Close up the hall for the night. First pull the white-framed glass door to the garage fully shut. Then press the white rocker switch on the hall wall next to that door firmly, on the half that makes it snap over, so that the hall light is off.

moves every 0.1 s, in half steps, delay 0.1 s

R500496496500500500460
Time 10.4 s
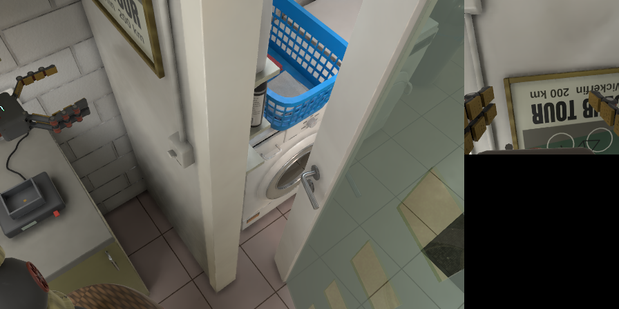C557 R412670403575507566434497575132e406587302

R506498490501502503460
R513502482502506508460
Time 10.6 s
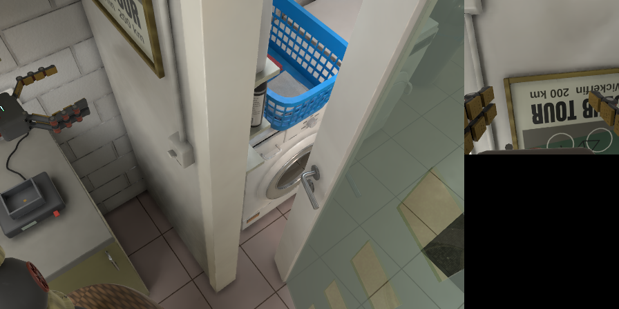C557 R412670403575508566434497575132e406587302

R525508468504512514500
R534512455504518518500
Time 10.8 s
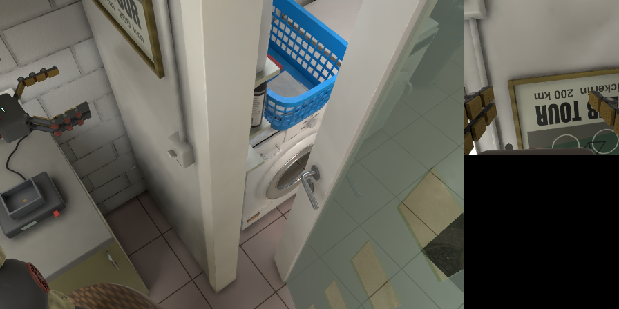C557 R413670401576510564437494577132e406587302

R542518446503524523500
R548520440504526525460
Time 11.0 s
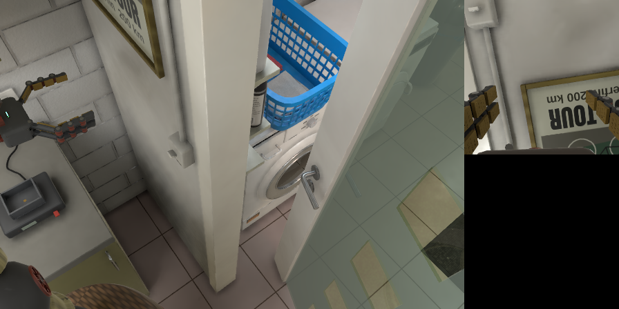C557 R417672396580514558443488581122e408586300

R550524439506528526460
R553524438508528527460
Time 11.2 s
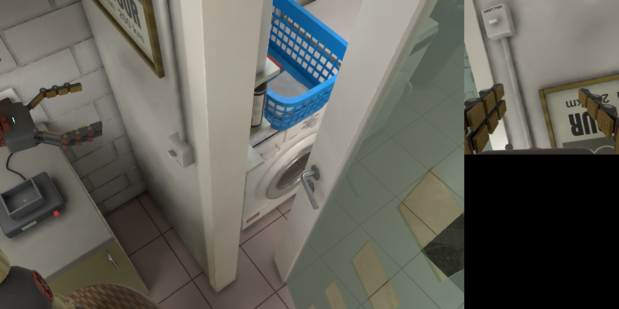C557 R423675390584521551453481586105e410585298

R556526437509528525460
R559524437509528525460
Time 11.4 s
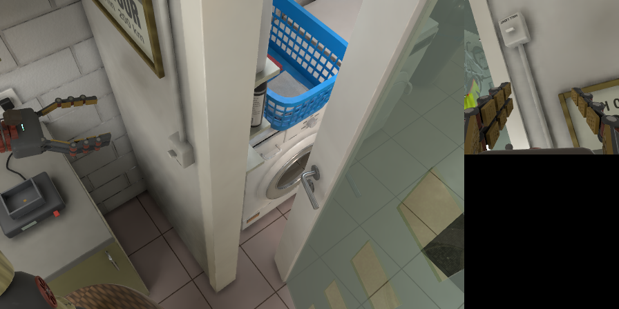C557 R429678383586528543464474590087e413584296

R560526435509528525463
R563526437510530524500
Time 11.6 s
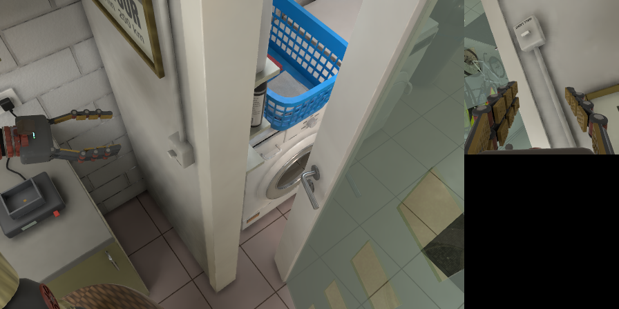C557 R435681377587535535476468592068e417582293

R567530439511530525500
R567530441511528525500
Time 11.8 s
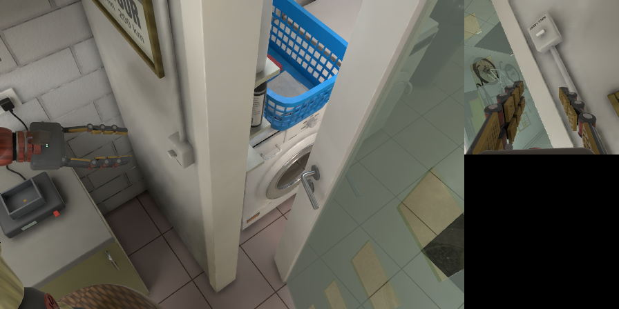C557 R442685370587542527490463592050e421581290

R572530442512528523500
R576532442514528524500
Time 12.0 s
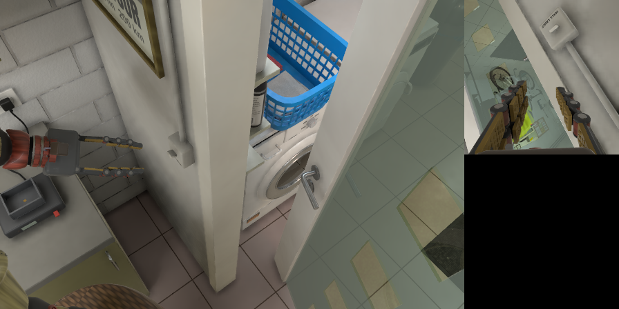C557 R450688364585549520503458591045e425580286

R580534447515526522500
R584536449515526522500
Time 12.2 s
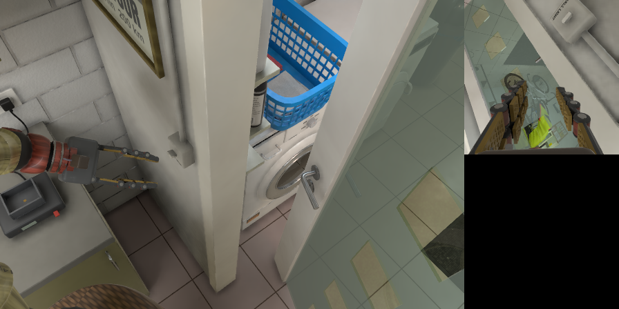C557 R458692359582555514516454587045e429580281

R588538453518526521500
R591538460518526521500
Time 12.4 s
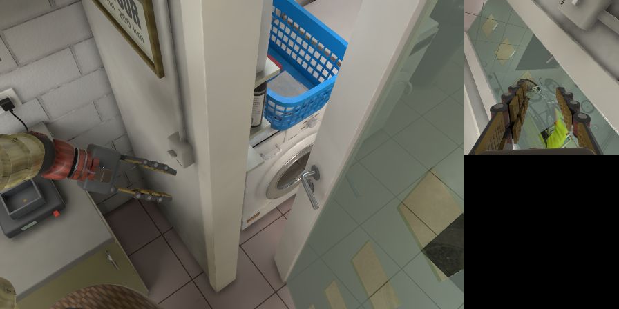C557 R468697353578561510528451582045e432579277

R597538467519524520500
R600540473520522518500
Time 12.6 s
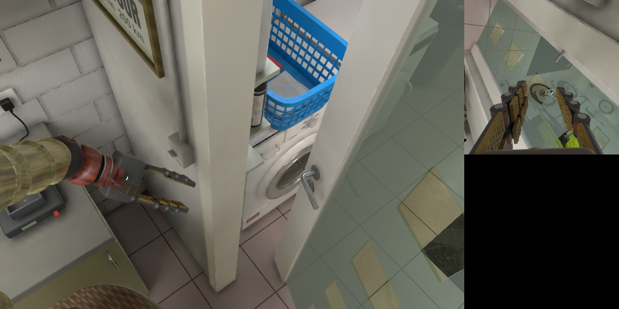C557 R478702350574567507541448575045e433579273

R600540481520520518500
R601540488521518519500
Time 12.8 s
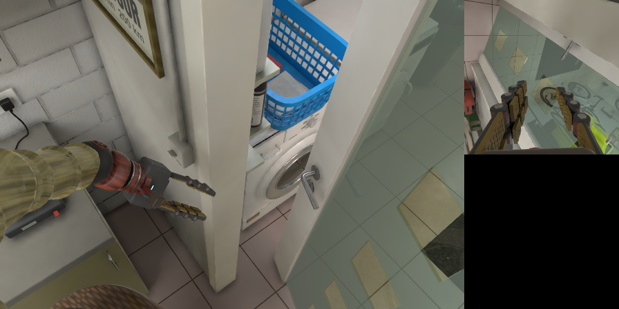C557 R489707347569572506551446567045e434580272

R600542497522518517500
R601542504523516515500
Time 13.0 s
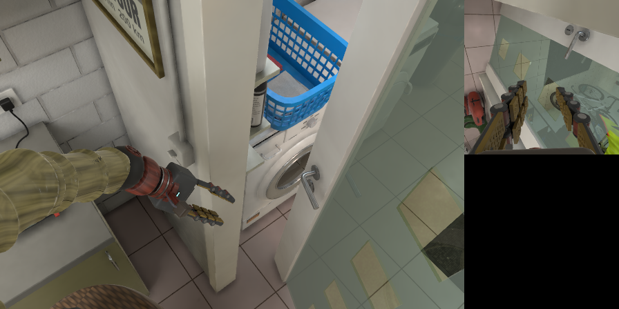C557 R500711347564577507559445559045e435580274

R601542513522514514500
R599542519523512515500
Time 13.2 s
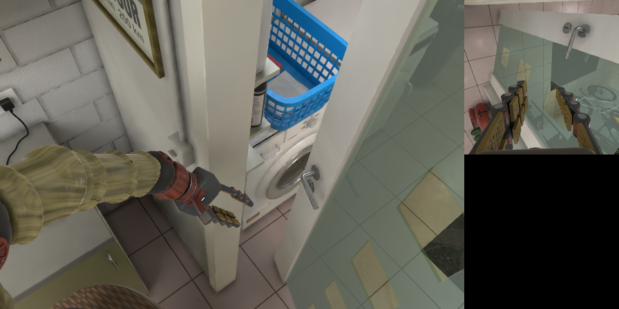C557 R511717348559580509566445550045e438582278

R597542527523510515500
R596544533524508514500
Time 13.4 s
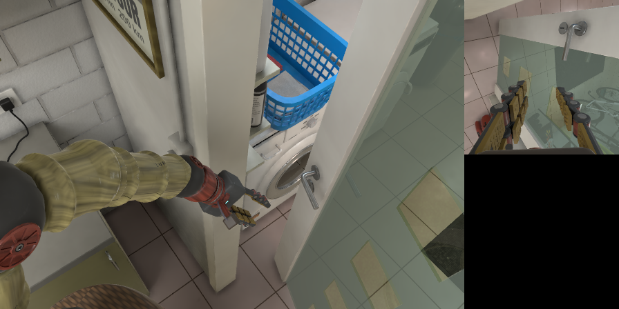C557 R521722350555583514572445542045e444584284

R593544539524506514500
R588546543524504514500
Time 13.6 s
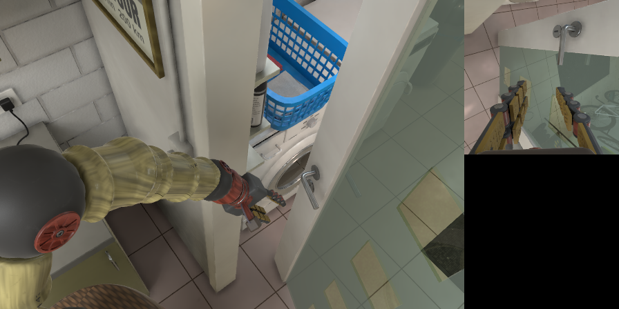C557 R532727355550584519577446535045e451587290

R584548550524502514500
R581550552523498513500
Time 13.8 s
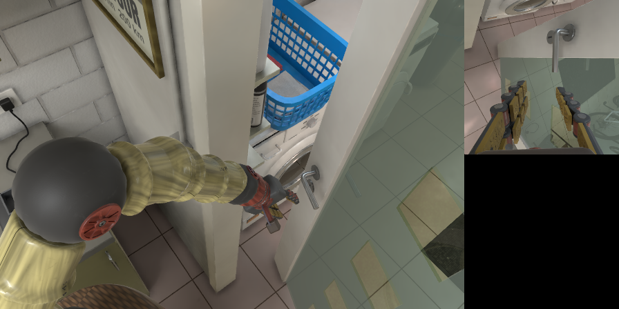C557 R541733360546585526581448528045e460590295

R572552552517498507500
R563552547508498502500
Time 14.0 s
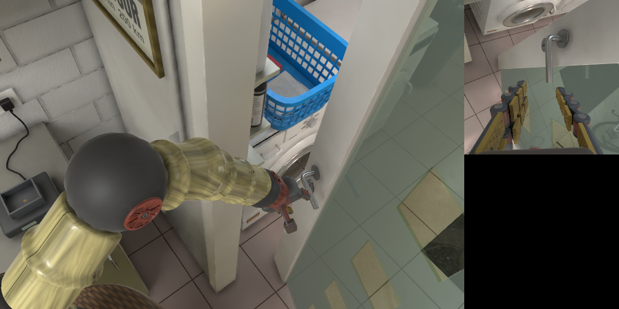C557 R550739366541585532583450525045e469595300

R544544536
R526532526
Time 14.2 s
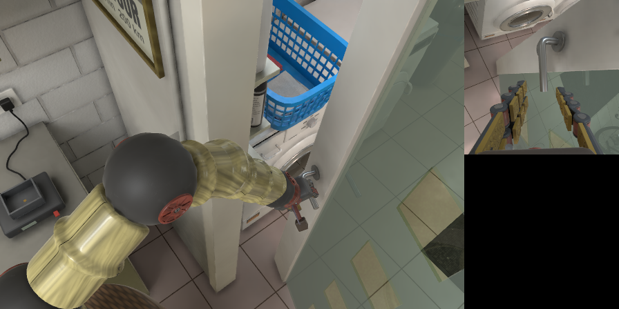C557 R556745370540585534584451524045e477601304

R511516513
R502504505
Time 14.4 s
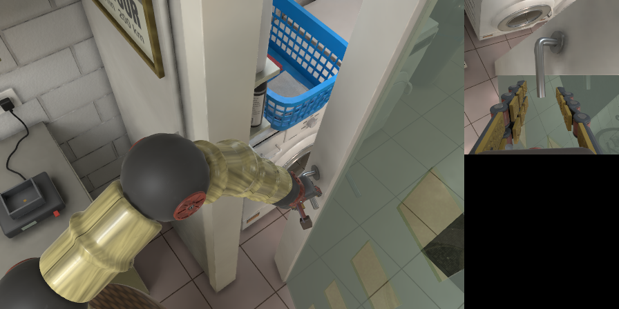C557 R559748373540585534584451524045e480606307

hold
hold
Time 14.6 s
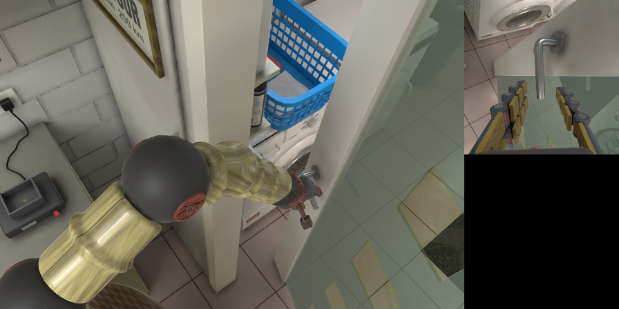C557 R559748373541585534583450524045e480607307

hold
hold
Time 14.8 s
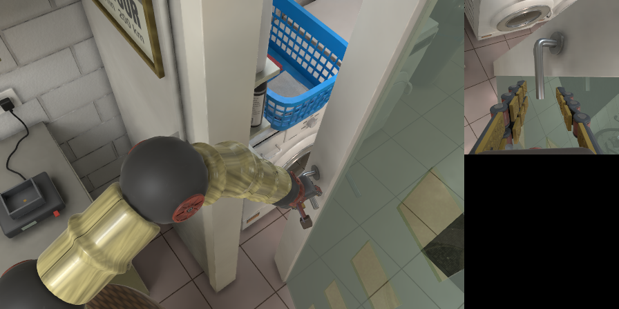C557 R559748373541585534583450524045e480607307

hold
R495496497
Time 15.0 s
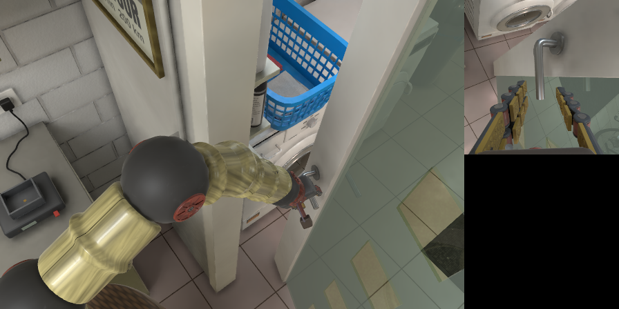C557 R559749373541585534583450524045e480607307

hold
hold
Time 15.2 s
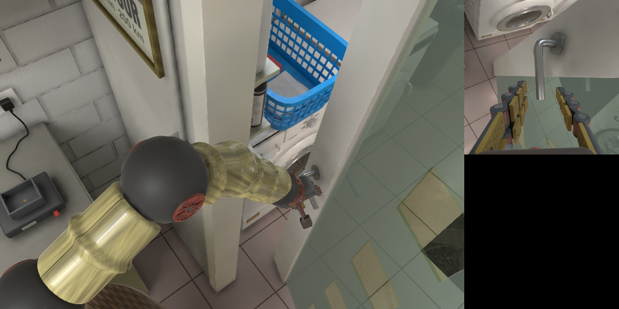C557 R559748373541585534583450524045e480607307

hold
hold
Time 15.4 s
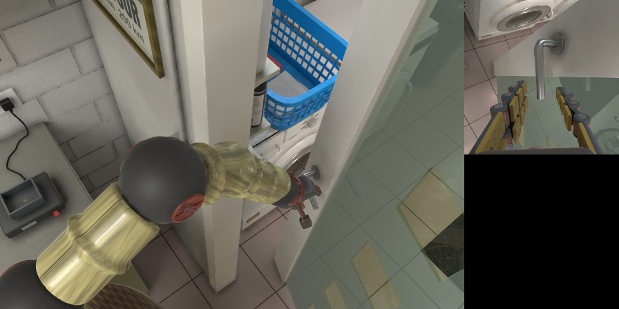C557 R558748373541585534583450524045e480607307

R505510503
R509524508
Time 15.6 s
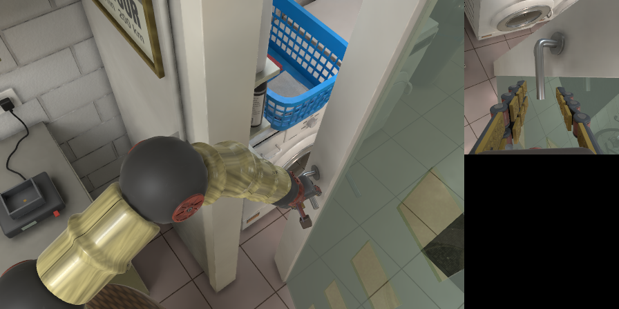C557 R559749373541585534583450524045e480607307

R514540515
R520546521
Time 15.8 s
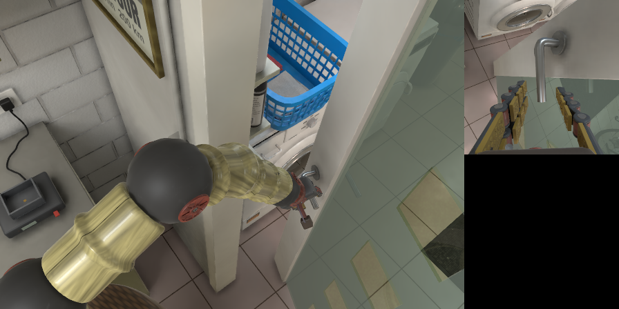C557 R560753375541585534583450524045e482610309

R523550520
R523548520501500498460
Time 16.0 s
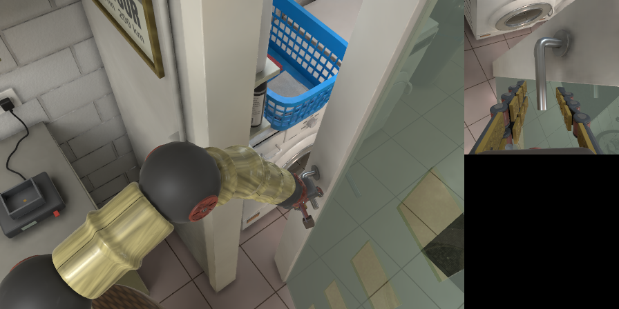C557 R563758377540585534583450525045e484615311

R519536515501502498460
R511524509500502500460
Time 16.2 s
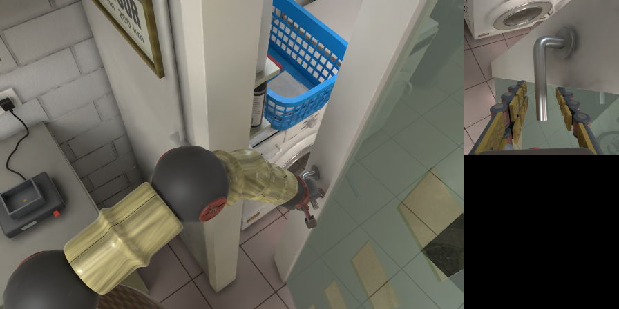C557 R565764379541585534583450524045e487621313

R504508505
R500500500
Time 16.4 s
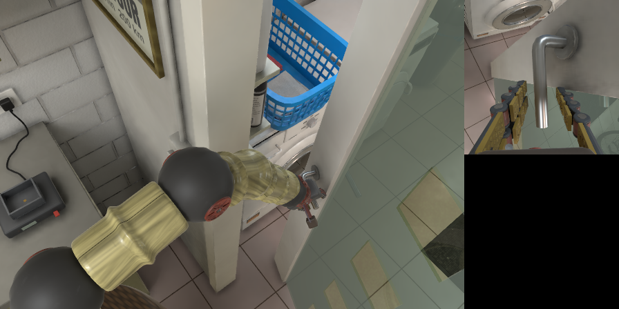C557 R567767380541585534584451524044e488624315

R497496498501500498460
R495498497
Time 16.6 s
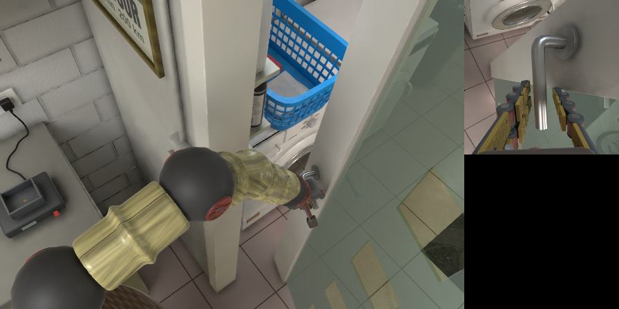C557 R567767380541585534583450524030e489625315

R490500497506498501500
R482506492511496504500
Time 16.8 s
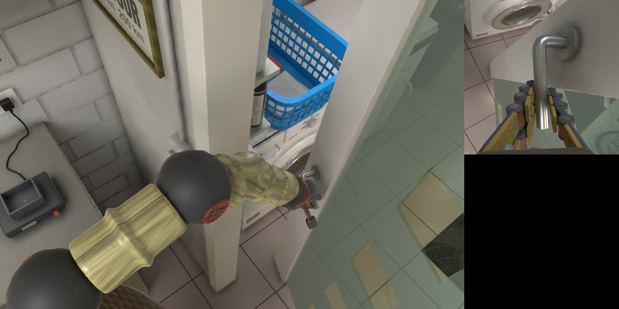C557 R566767380541584534583450524017e488625314

R467514486518494505500
R452522480523494508500
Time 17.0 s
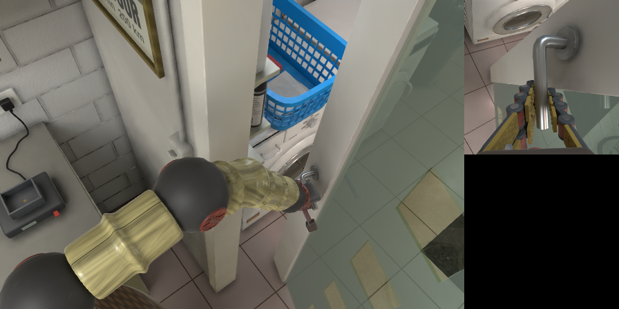C557 R565767380539583539583450523017e487627312

R439530475528492511500
R430534474532490513500
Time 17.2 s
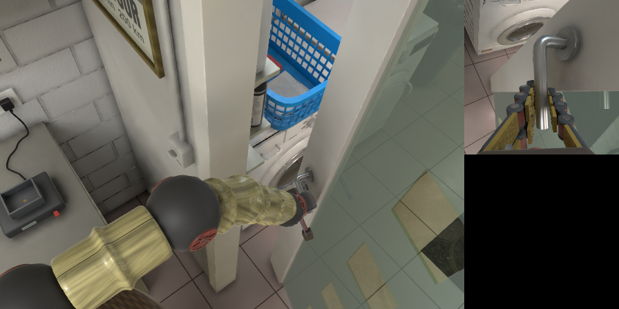C557 R560769378535580549584450521016e483631306

R425538474531490515500
R422538475529490514500
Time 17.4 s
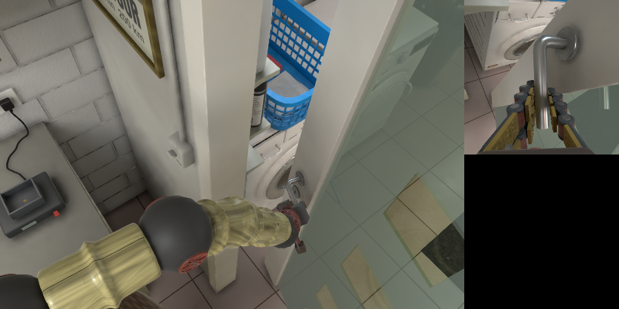C557 R553772375529574561585451518016e481635301

R415538471528488516500
R407538466525486516500
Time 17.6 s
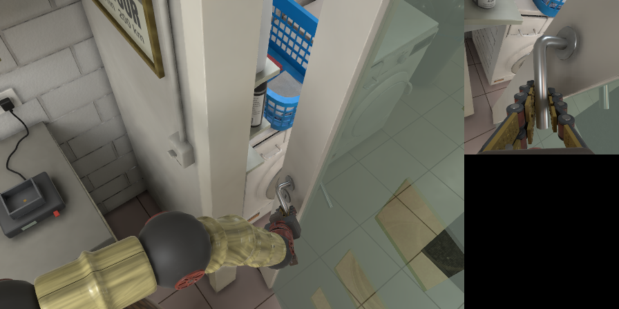C557 R546774372523567571587453516016e481639297

R401536456517484514500
R398532449510484510500
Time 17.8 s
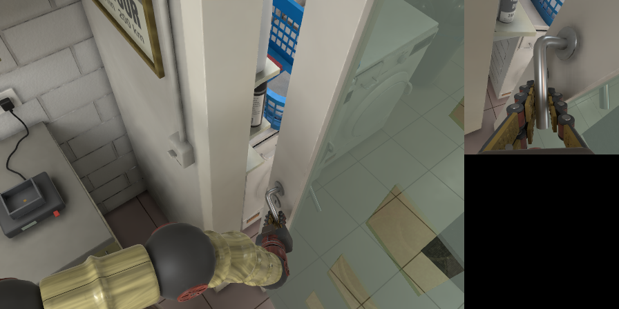C557 R537776368515560579588456516016e482641293

R409526449503486506500
R424522455499488502500
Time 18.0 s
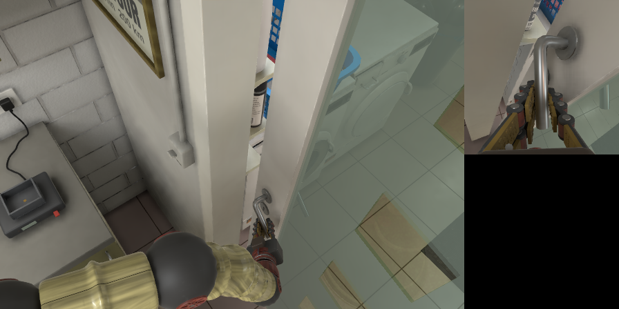C557 R528777362508557582589458520016e483642290

R443518466497490501500
R455518475497492501500
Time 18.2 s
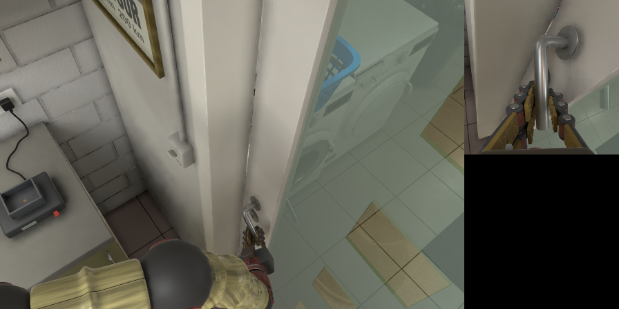C557 R521778357505557582587458524016e482642287

R463518479496494503500
R466516483496496503500
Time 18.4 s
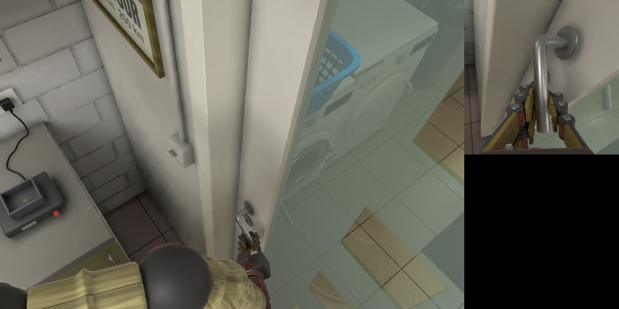C557 R518778354502556583587458526014e482641286

R472514484
R479514493497498501500
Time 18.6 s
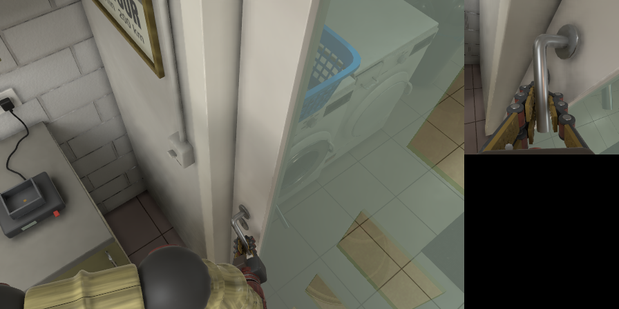C557 R515778351501557582586458528014e482640284

R477514492
R477514492499498502500
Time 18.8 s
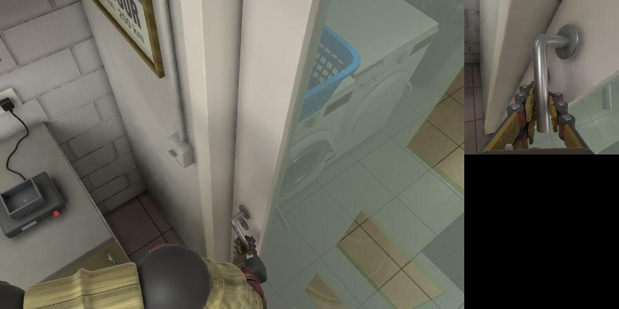C557 R515778351501557582586458528013e481640284

Re579492523
Re579494523
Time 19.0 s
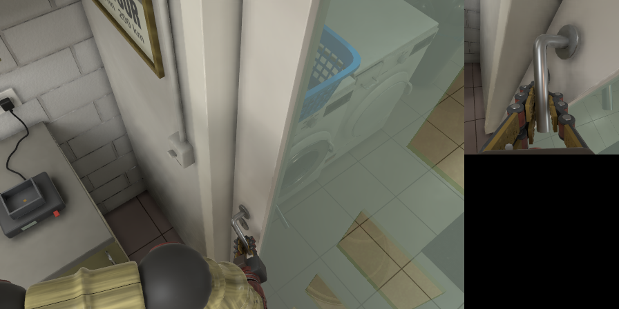C557 R515778351501558582586458529013e481639284

hold
hold
R479512488496498500500
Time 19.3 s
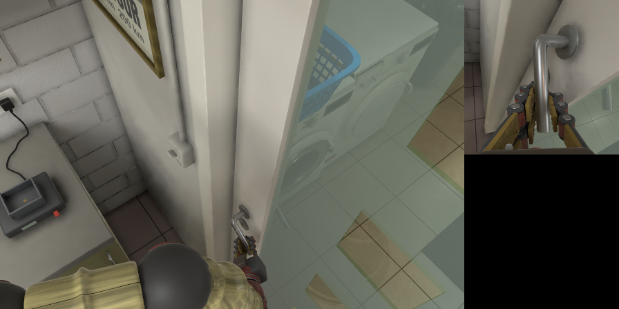C557 R515778351501558582586458529013e481639284

R483508486491498495500
R485502482484500491500
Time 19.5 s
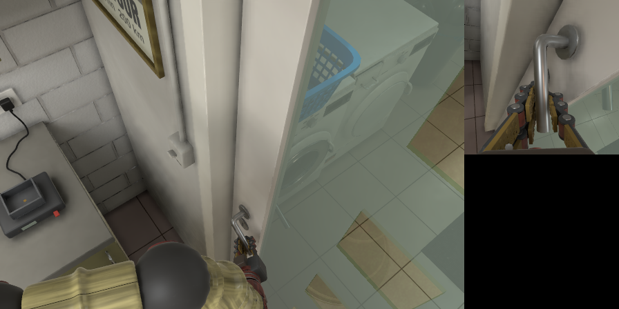C557 R515777351502560580585457530013e480638284

R487496479480500486500
R491492479477500485500
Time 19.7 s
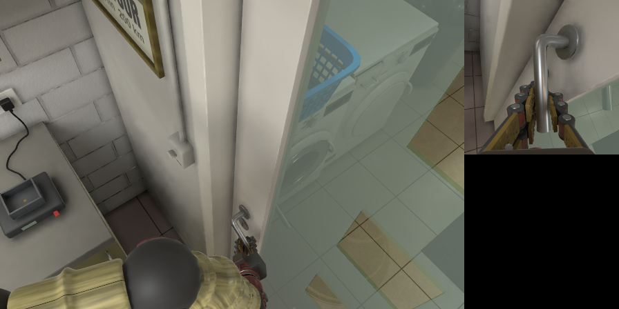C557 R516776350505565576583455533013e477635284

R492488482477500485500
R495484484477502485500
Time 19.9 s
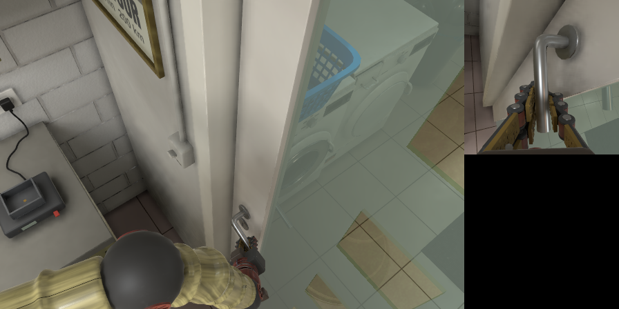C557 R517774349510572569579452538013e472630284

R498482487477502485523
R499480490478502486500
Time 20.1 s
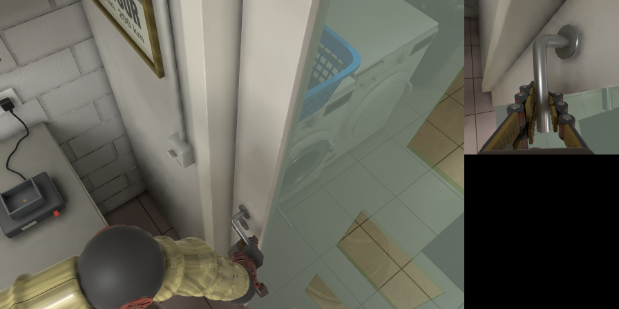C557 R518772348516577561576451543013e466625284

R499478493482502487500
R500482496487502490500
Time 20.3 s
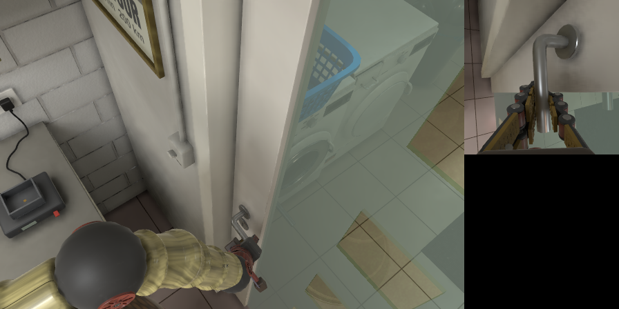C557 R518770347521582554573450547013e461622284

R499486497493502496500
R497488498
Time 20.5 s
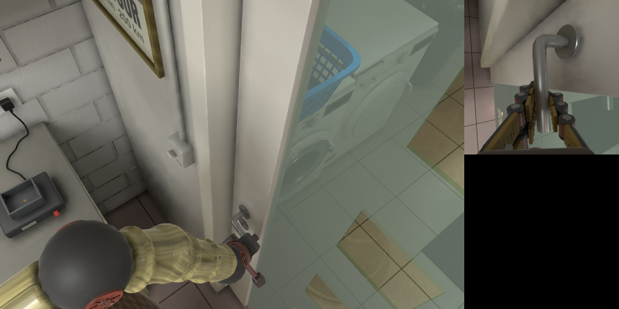C557 R518768347525584549571450550014e457620284

R496486495502502501500
R492474489
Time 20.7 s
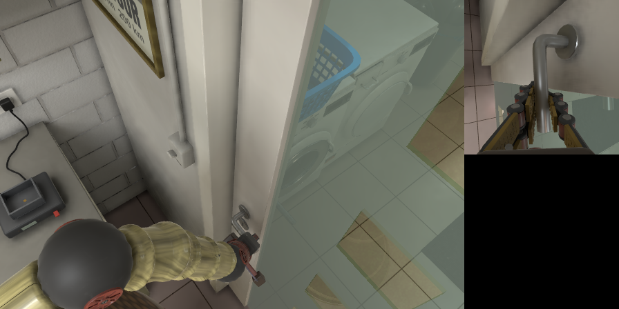C557 R518768347525584548571450550015e457619284

R486464483
R478448478499504497500
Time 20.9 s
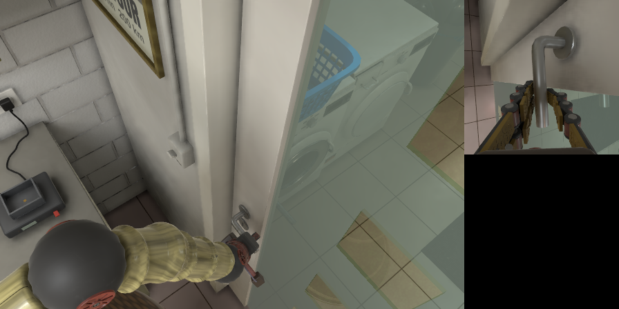C557 R517765346525584548571450550029e455617283

R467432477497504496500
R453418485497502496500
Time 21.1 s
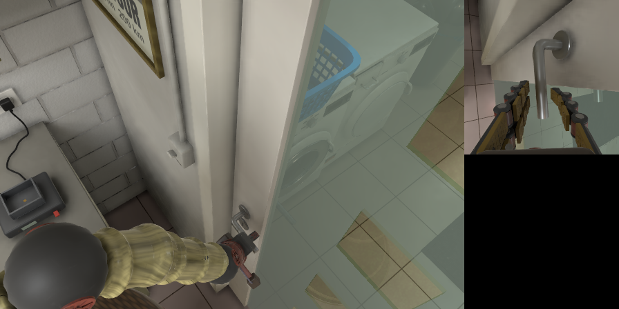C557 R515759343527584548571449549039e452613280

R441414494495502497460
R434416507495504497500
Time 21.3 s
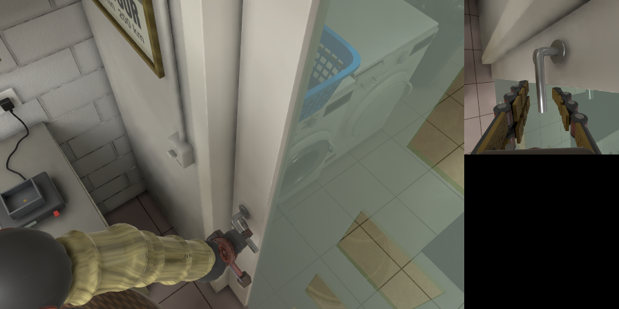C557 R509750342529584546571449549039e444606276

R432422519495502497500
R429426529496502495500
